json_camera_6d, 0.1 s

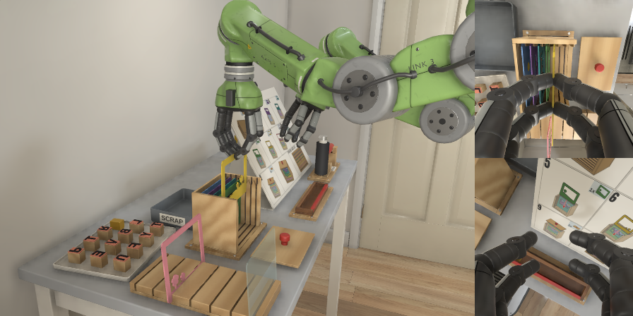R 142 -55 1037, -43 88 21, -11 -29 95, 34, tips 18 -25 147, 18 25 147, -18 25 147, -18 -25 147. L 2 -15 840, -1 95 31, 92 13 -38, 0, tips 19 4 146, 18 -6 146, -18 -6 145, -18 5 145. Base. Camera 427, 1 -96 -29
{"right": {"position": [0.142, -0.055, 1.037], "rotation": [-0.897, -0.383, -0.220, -0.111, -0.286, 0.952], "gripper": 0.034, "thumb": [0.018, -0.025, 0.147], "index": [0.018, 0.025, 0.147], "middle": [-0.018, 0.025, 0.147], "ring": [-0.018, -0.025, 0.147]}, "left": {"position": [0.002, -0.015, 0.840], "rotation": [0.401, -0.283, 0.871, 0.916, 0.133, -0.378], "gripper": 0.000, "thumb": [0.019, 0.004, 0.146], "index": [0.018, -0.006, 0.146], "middle": [-0.018, -0.006, 0.145], "ring": [-0.018, 0.005, 0.145]}, "base": [0.000, 0.000, 0.000]}

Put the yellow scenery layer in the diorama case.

{"right": {"position": [0.142, -0.055, 1.037], "rotation": [-0.897, -0.382, -0.220, -0.112, -0.286, 0.952], "gripper": 0.034, "thumb": [0.018, -0.025, 0.146], "index": [0.018, 0.025, 0.147], "middle": [-0.018, 0.025, 0.147], "ring": [-0.018, -0.025, 0.147]}, "left": {"position": [0.002, 0.024, 0.854], "rotation": [0.400, -0.263, 0.878, 0.916, 0.138, -0.376], "gripper": 0.000, "thumb": [0.019, -0.029, 0.121], "index": [0.018, 0.039, 0.106], "middle": [-0.018, 0.037, 0.109], "ring": [-0.018, -0.038, 0.109]}, "base": [0.000, 0.000, 0.000]}
